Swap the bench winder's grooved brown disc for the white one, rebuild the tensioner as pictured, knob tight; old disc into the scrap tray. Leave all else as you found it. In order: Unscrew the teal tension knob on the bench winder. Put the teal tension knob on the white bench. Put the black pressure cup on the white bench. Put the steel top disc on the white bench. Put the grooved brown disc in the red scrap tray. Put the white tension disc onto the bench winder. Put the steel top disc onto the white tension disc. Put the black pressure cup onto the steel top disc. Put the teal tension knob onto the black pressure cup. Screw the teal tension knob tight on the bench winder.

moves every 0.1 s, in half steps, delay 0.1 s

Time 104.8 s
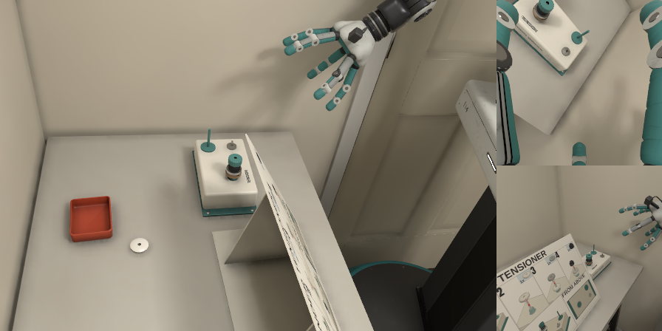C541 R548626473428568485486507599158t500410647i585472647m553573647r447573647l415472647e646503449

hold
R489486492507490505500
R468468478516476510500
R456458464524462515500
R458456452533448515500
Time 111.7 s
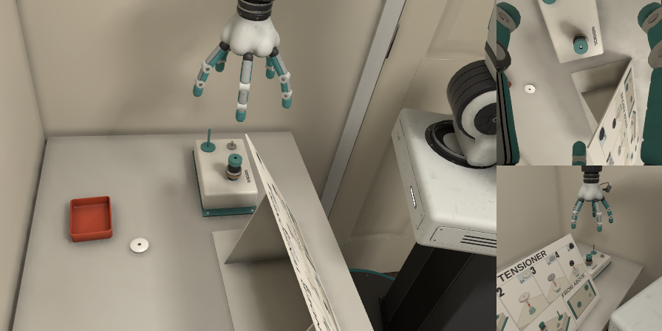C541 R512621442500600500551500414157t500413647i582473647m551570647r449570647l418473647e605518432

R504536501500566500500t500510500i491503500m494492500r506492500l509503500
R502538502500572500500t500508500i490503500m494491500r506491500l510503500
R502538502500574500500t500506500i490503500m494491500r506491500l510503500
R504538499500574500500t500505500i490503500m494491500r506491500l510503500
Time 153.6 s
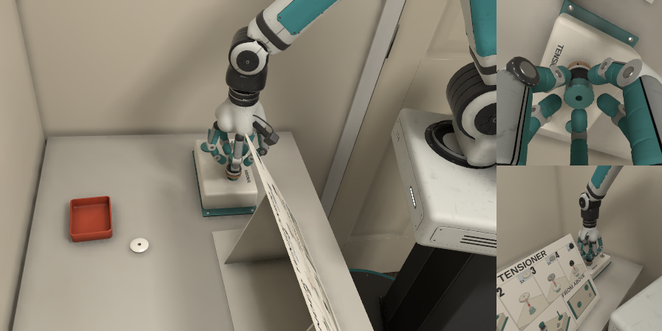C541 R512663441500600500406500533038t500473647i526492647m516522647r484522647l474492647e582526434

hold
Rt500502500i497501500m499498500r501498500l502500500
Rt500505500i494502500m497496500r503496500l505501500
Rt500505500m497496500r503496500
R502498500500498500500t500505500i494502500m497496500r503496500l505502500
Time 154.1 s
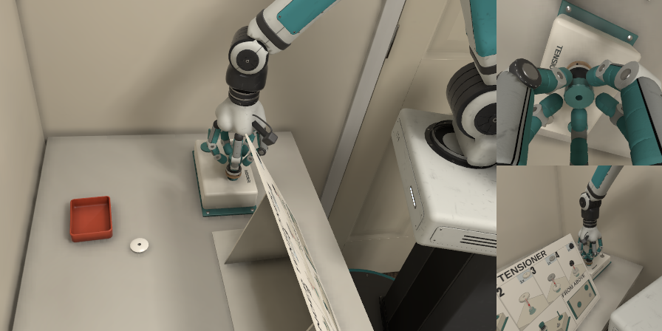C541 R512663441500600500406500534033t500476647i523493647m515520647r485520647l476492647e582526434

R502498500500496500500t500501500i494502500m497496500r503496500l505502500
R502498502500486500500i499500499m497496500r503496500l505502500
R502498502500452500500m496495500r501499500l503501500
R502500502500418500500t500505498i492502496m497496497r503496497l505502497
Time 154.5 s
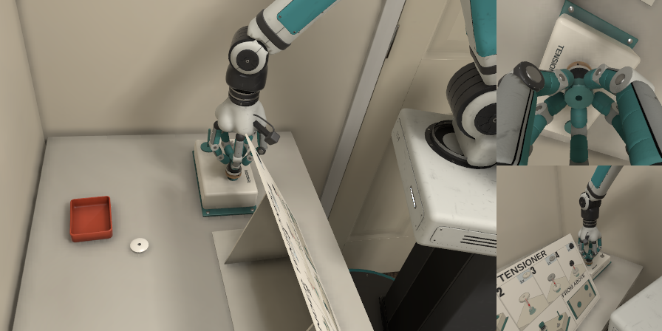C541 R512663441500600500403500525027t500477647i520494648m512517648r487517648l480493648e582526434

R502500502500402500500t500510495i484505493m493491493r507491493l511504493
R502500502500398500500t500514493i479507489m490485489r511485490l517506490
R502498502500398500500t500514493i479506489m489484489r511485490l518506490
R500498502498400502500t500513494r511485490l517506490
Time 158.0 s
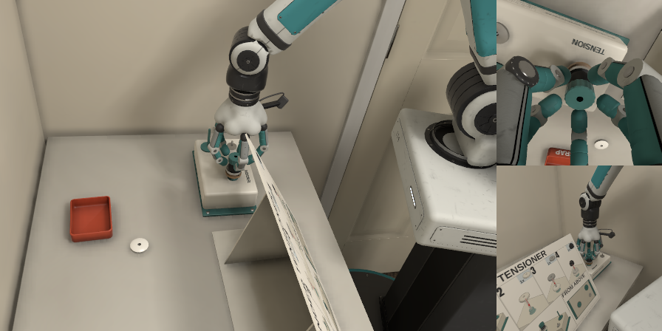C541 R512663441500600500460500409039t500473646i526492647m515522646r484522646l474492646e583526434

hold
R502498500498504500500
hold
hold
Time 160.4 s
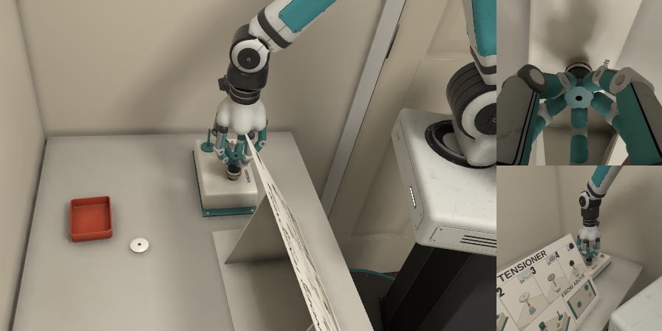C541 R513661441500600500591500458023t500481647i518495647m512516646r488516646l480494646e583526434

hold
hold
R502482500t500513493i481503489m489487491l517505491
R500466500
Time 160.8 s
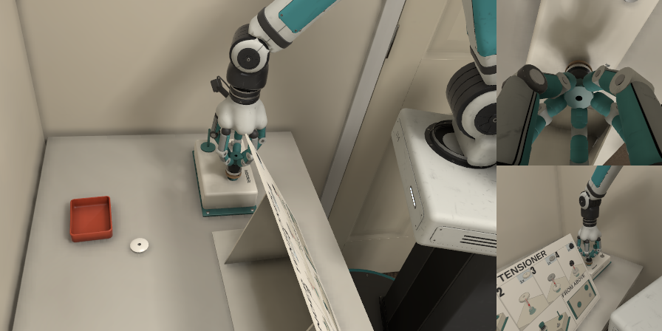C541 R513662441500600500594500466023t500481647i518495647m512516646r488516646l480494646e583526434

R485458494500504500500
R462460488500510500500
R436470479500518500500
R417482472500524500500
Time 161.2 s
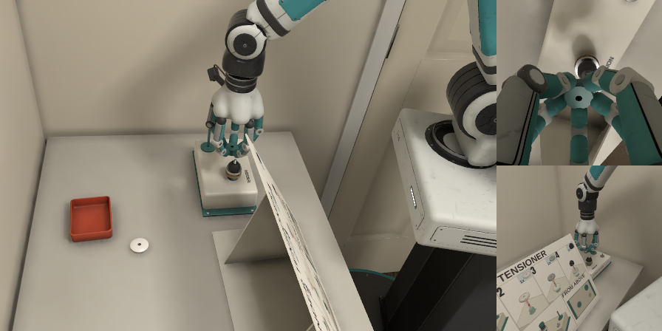C541 R508654439500600501593500462023t500481646i518495647m511516646r488516646l480494646e586525433

R408496469500526500500
R411508471498526500500
R421532473498524502500
R434554478500522502500
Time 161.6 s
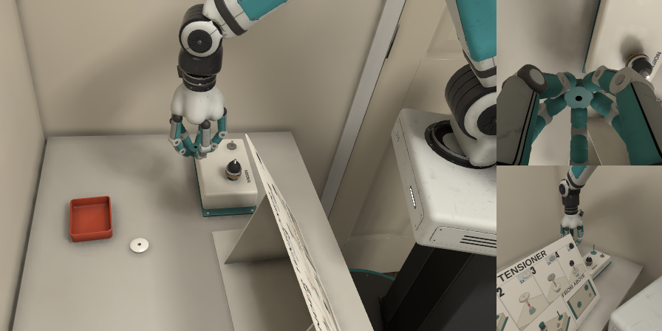C541 R489653432501600500584500445023t500481646i518495647m511516646r488516646l480494646e572532431

R453576483500516502500
R470588490500510502500
R483592496
R492590499498502502500
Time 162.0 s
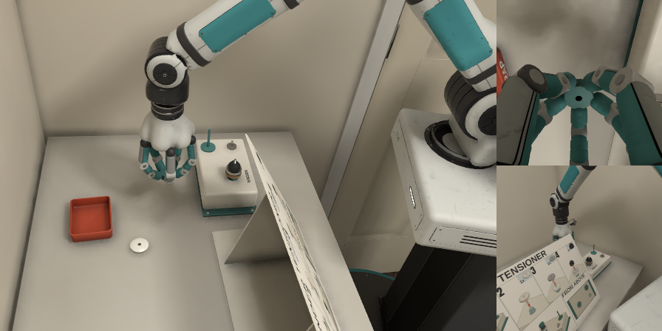C541 R477669428501600501576500435023t500481646i518495647m511516646r488516646l480494646e558544429

R498574500
R502550502
R502524502
Ri481502489m489488491r510486490l518504491
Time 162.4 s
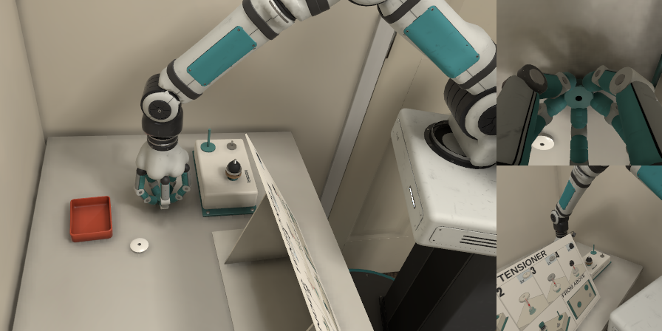C541 R476685428500600500575500434023t500481646i518495647m511516646r488516646l480494646e551553429

hold
hold
R502500502
R502504502500502500500
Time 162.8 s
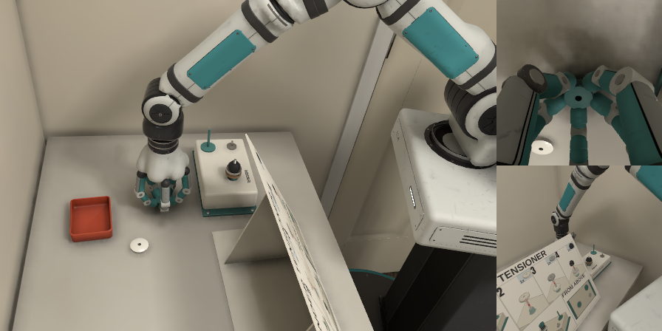C541 R476686428500600500575500434023t500481647i518495646m511516646r488516646l480493646e550553429

R502506502
R502506502
R502508502
R502508502
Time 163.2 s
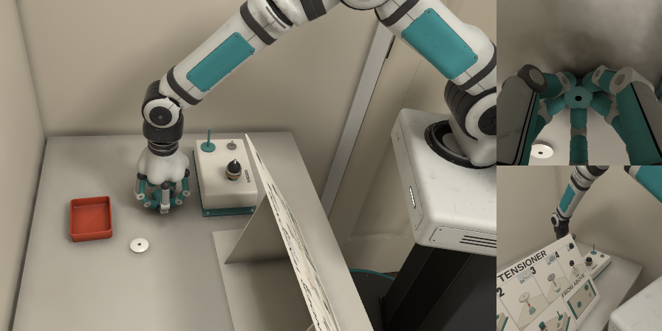C541 R476688428500600500575500434023t500481647i518495646m511516646r488516646l480493646e550554429

R502508502
R502512502
R502498502i481501490r511487491l517506491
hold
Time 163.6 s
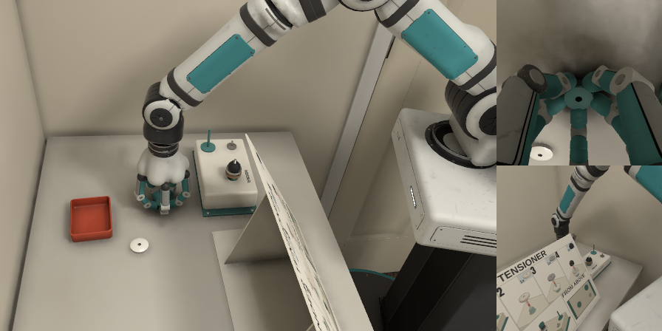C541 R476688428499600500575500434022t500481646i518495646m511516645r488516646l480493646e549555429

hold
hold
hold
hold
Rt500507497i490500496m495494497r506493496l509503496
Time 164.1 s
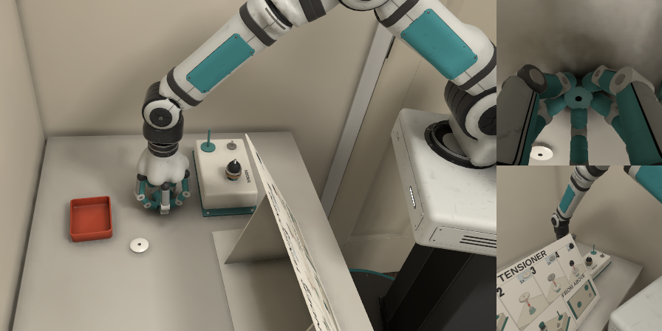C541 R476688428500600500575500434023t500481646i518495646m511516646r488516646l480494646e549555429

Rt500501500i499500500m500499500r500499500l501500500
Rt500499500i501500500m500501500r500501500l499500500
R502498502500498500500
Rt500499499i500499499m500501499r500500499l499500499
Ri501499499r499501499
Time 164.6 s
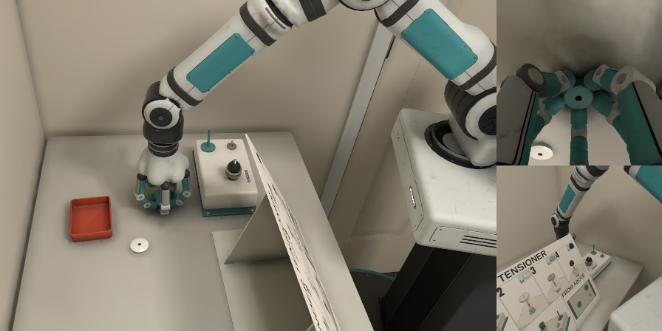C541 R476688428500600500575500434026t500479647i520495647m512517646r487518646l478493647e550554429

Rt500495500i505498500m503504500r497504500l496498500
R502498502500498500500t500491500i509496500m505507500r495507500l492497500
R502500502t500493500i507497500m505506501r496506501l494498500
R502504502500502500500m503503501r498503501l498499500
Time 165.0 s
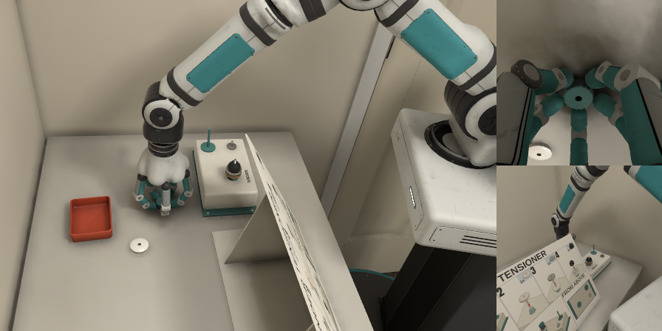C541 R476688428500600500576500435035t500475647i524493647m514520646r485521646l475492646e550554429

R500508502500504500500
R502510502
R502498502500500500500
hold
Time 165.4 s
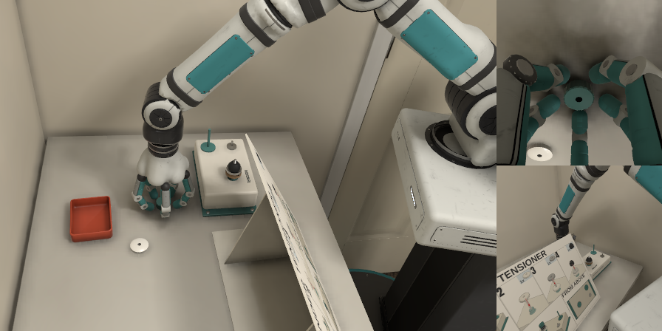C541 R476688428500600500575500434042t500471646i528491646m517523646r483524646l472491646e549555429

hold
hold
hold
hold
R502464502
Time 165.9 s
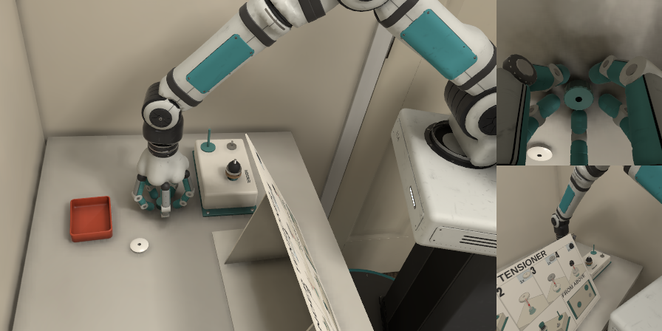C541 R476688428500600500575500434042t500471646i528491646m517523647r483524647l473491646e549555429

R502430502498500500500r501500500
R502412502
R502418502
R500448502
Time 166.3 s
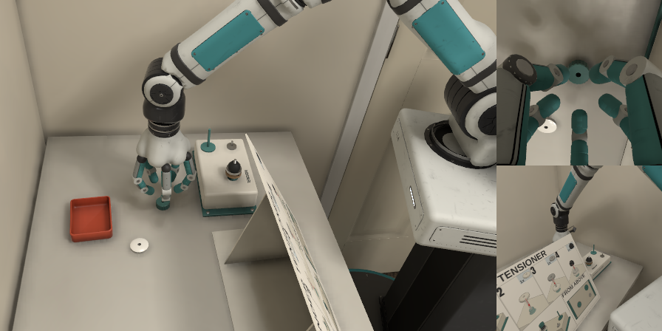C541 R476674428500600499575500434042t500471646i528491646m517523647r483524647l473491646e555548429

hold
hold
hold
Rr499500500l499500500
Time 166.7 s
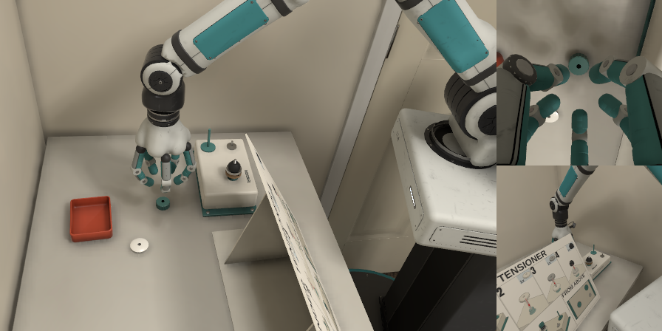C541 R476670428500600500575500434042t500471646i528491646m517523647r483524647l473491646e557545429

Rt500491504i513496504m505507503r495507503l488496504
Rt500471506i542487505m516523505r483523505l462488505
R502498502t500456504i566479494m527538503r473537503l436480496
Rt500452497i568478481m528538498r472538498l434479484
Rm522530495r478529495l456486483
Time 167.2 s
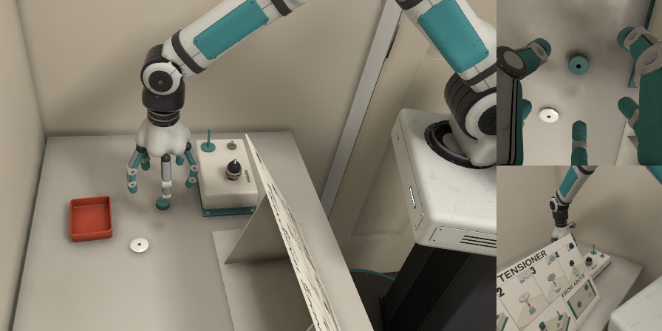C541 R476670428500600500575500434110t500436653i576475650m537550652r464550652l426476651e557545429

Rt500481495i518494489m512516495l479493488
Ri510497492l488496491
Ri506498495l490497492
hold
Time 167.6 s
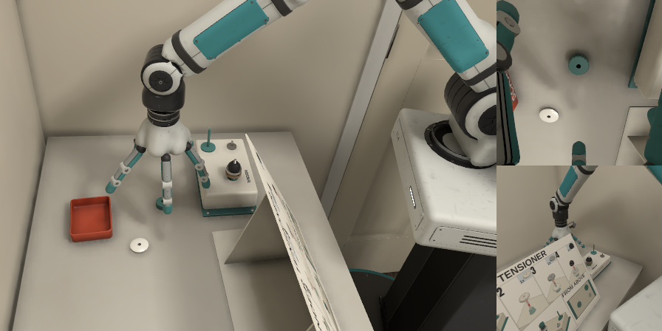C541 R476670428500600500575500434158t500410647i609465632m553572647r447572647l392465634e557545429

R502496502t500503500m499499500r501499500
R502486502t500507500i501499499m497496500r503496499
R505474503t500510500m495494500r505494500
R513464506t500511499m494492499r506493499
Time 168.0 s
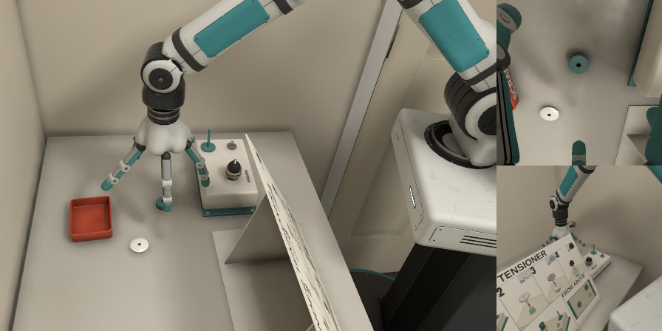C541 R476668428500600500575500434155t500414647i612463629m551569647r449569647l387464629e558545429

R521462507t500509500m494492500r506492500
R532464511t500507500m494492500r506492500
R541470514t500505500m494492500r506491500
R547478517500498500500t500505500m494491500r506491500
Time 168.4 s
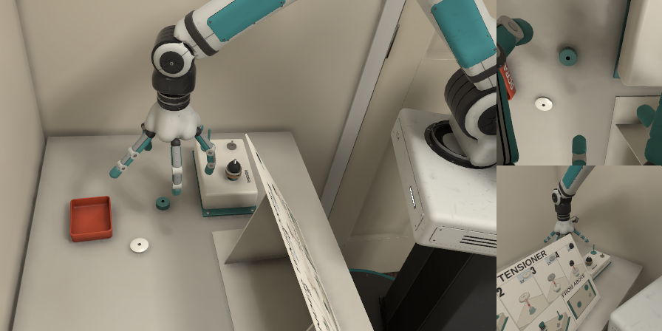C541 R481660430500600500575500434132t500426647i613463629m543560647r457559647l387464629e563539430

R549486517t500506500m494491500r506491500
R551492519t500507500m493491500r506492500
R551496519500498500500t500508500m493491500r507491500
R551498519t500508500m493491500r507491500
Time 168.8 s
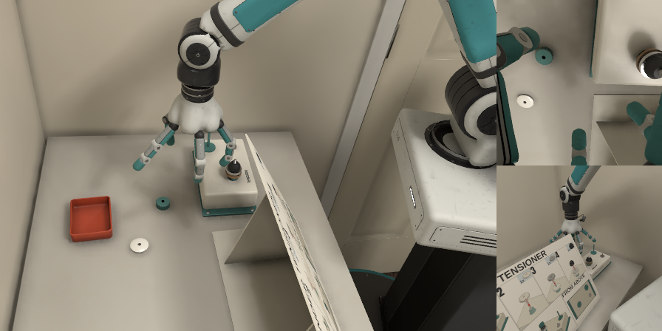C541 R492658433500600500576500435109t500434647i613463629m536549647r464549647l387464629e571533431

R551498519t500508500m493491500r507491500
R551500519t500508500m493491500r507491500
R551502519t500508500m493490496r507491496
R551506519t500509500m493490492r507490492
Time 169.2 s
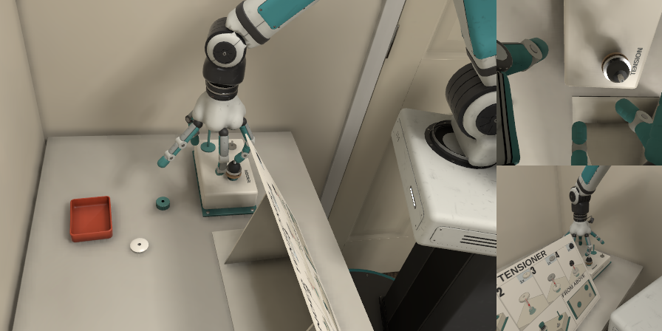C541 R503658437499600500576500435085t500444647i613463629m528538647r472538647l387464629e578528432

R547512517t500510500m493491489r507491489
R539524514t500511497m494492489r506491489
R526532510t500511493m495492493r505492493
R513534504t500511490m498497497r502497497
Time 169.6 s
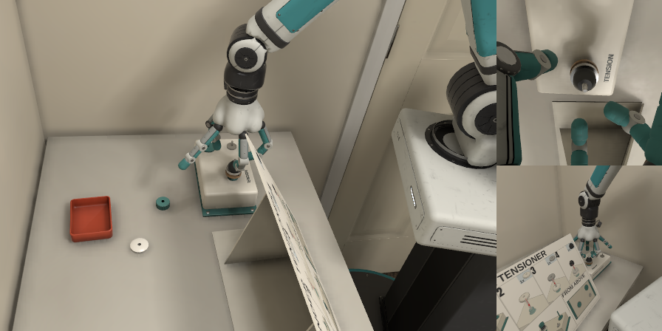C541 R512663440500600499576500435056t500456645i613463629m519526634r481526635l387464629e582526434

R506532501t500510489m498497499r502497499
R502522502t500510493
R502516502t500504500r502498499l501500501
R502512502t500500502i496502503m497496498r503496498l503501502
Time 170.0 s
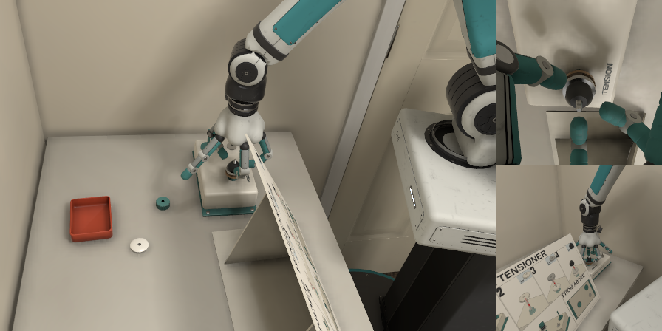C541 R513669441500600500576500435043t500468634i613463629m517523633r483523633l387464629e579528434

R502510502t500497500i500501500m500499500r501500500l501500500
Rt500502497i501500499l499499499
Rt500504497r499501501l498499498
Rm500501500
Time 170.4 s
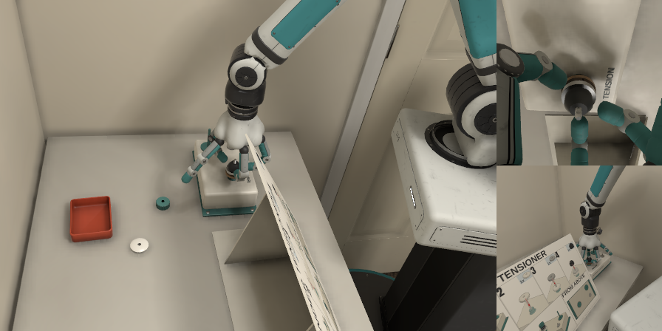C541 R513671441500600500576500435040t500469634i612464630m516521632r485522632l387463629e577529434

Rm500501500
Rt500502500m499499500r501499500
Rt500505500m497496500r503496500
Rt500505500
Rt500505500m497496500r503496500
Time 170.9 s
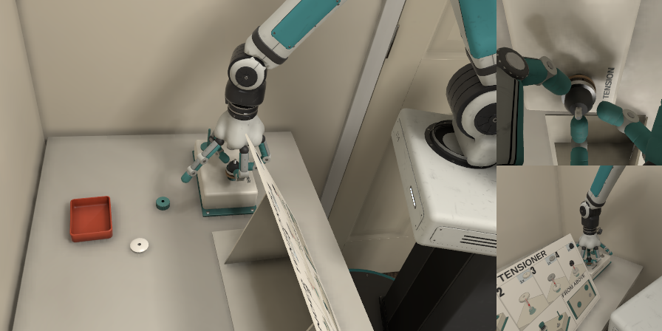C541 R513671441500600500576500435033t500475633i612464629m514520632r486520633l388463629e577529434

Rt500504500m497496500r503496500
Rt500504500m497496500r503496500
Rt500505500m497496500r503496500
Rt500500499m500500499r501499499
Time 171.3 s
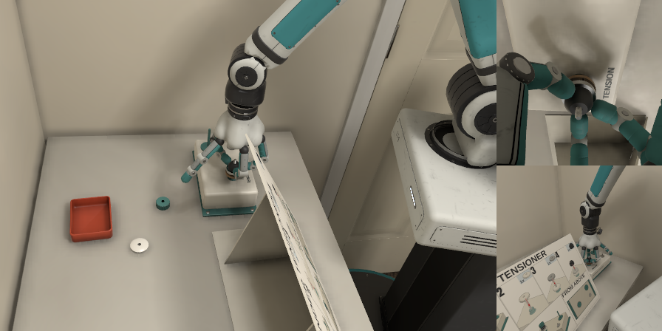C541 R513671441500600500576500435024t500480633i612464629m512516633r488516633l388463629e577529434

Rt500503497i498500502m498497497r502497497l502501502
Rt500507494i496501504m496495495r504494494l504501504
Rt500509494i494502505m495493495r505493494l506502505
Ri494502505l506502505
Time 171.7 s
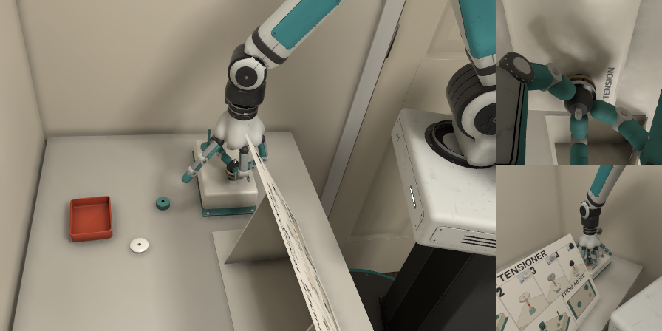C541 R513671441500600500576500435022t500481632i610464631m511515632r489515632l390464631e577529434

Ri494502505r505493495l506502505
Ri494502505l506502505
Ri494502504l506502504
R502496500i494502504l506502504
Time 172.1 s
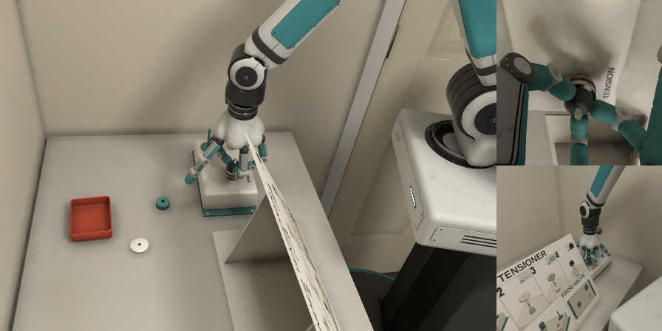C541 R513671441500600500576500435021t500481632i603466637m511515632r489515632l397466637e577529434

R502480500i494502504l506502504
R502462502i493502504l507502504
R502456502i494502504l507502504
R498456502
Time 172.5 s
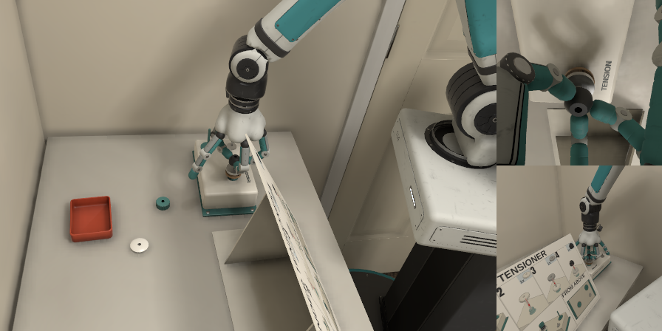C541 R513666441500600500576500435021t500481632i595469642m511515632r489515632l405469642e580527434

R477454506i497501502l505502502
R453456511t500509494i499500500
R426470517502502498500
R404486522
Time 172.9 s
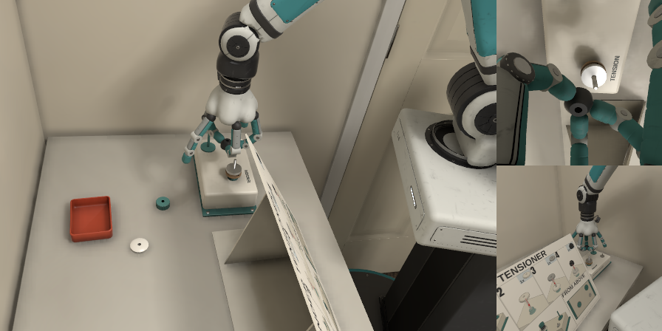C541 R505656442500600500576500435021t500481632i592470644m511515632r489515632l411471645e583526434

R394496524500502500500i498501501
R394502524
R400516523
R410536520500502502500
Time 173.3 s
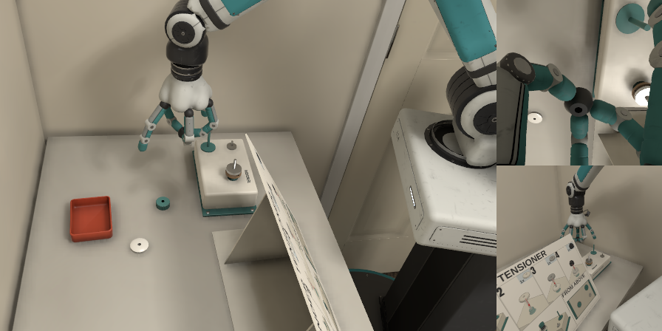C541 R482656447501600500575499434021t500481632i591470645m511515632r489515632l411471645e568536436

R435566514
R461592510
R484602504
R498602502
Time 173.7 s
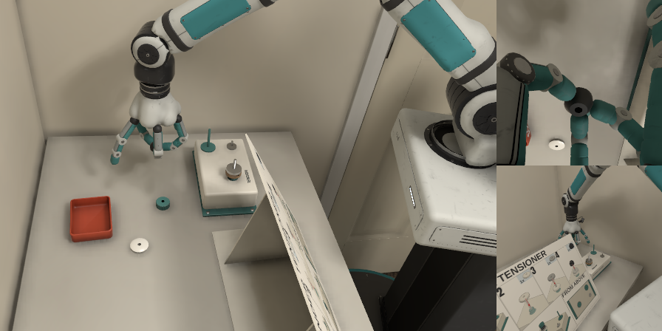C541 R469673450501600500575499434021t500481632i590471645m511515632r489515632l411471645e553551439

R504584499
R504560499
R502538500
R502526502
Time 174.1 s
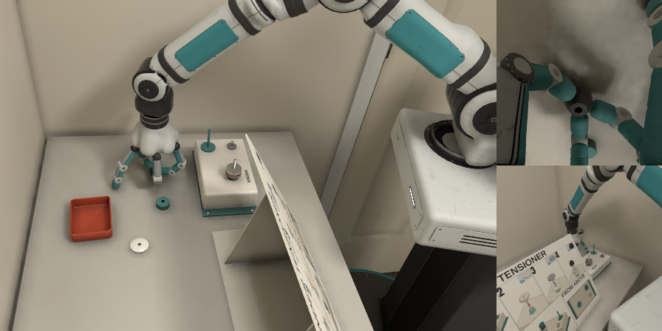C541 R468690450500600500575500434021t500481632i591471645m511515632r489515632l410471644e546560440

R504518501
hold
hold
R506516501497500496500
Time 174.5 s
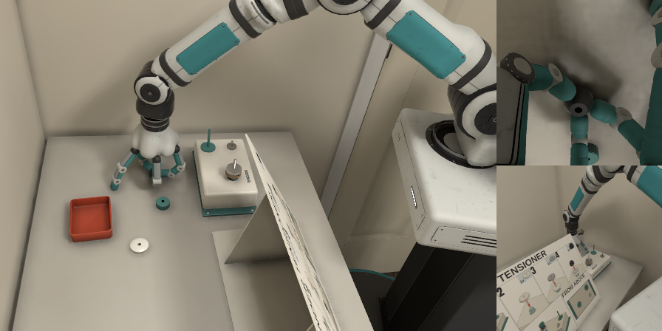C541 R468690450498600501575502433021t500481632i593471644m511515632r489515632l409471644e546561439

hold
R500500502500500500500
hold
hold
R504500501
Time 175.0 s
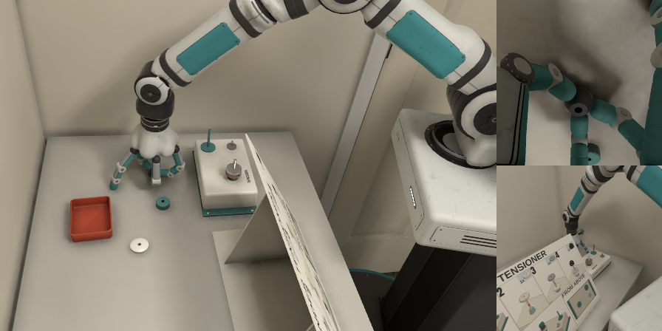C541 R468690450498600502575503433021t500481632i593471644m511515632r489515632l409471644e546561439

hold
R502498502500500500500
hold
hold
hold
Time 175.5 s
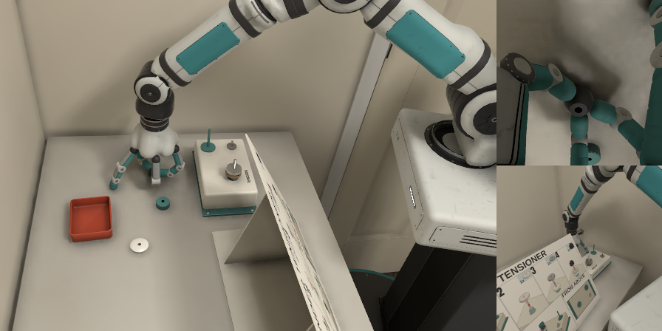C541 R468690450498600502575503433021t500481632i592471644m511515632r489515632l410471644e546561439

hold
R502498502
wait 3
R506508501498500498500t500506496m497496497r503495497
R508518501495498495500t500501499i499500500m499499499r501499499l501500500
R508516501t500499500i500501500m500501500r500501500l500501500
Rr500501500l501501501
